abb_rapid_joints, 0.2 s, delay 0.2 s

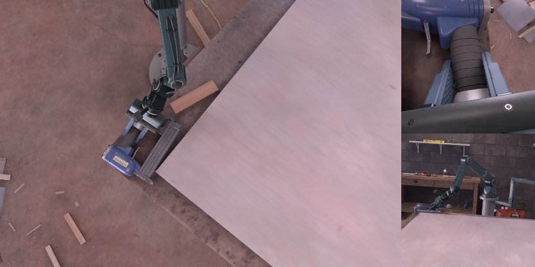R joints 0 55 106 39 -14 -151, 543 -172 30, 47 -61 -64, -59 -75 29, 36. Camera 786 25 1084, -21 3 -98, 12 99 0
MoveAbsJ [0.0,55.3,106.4,39.1,-14.1,-151.3], vmax, fine, tool0;
g_MoveTo 35.7;

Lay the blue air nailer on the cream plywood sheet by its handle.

MoveAbsJ [0.0,53.4,107.0,38.8,-13.1,-152.1], vmax, fine, tool0;
g_MoveTo 25.8;
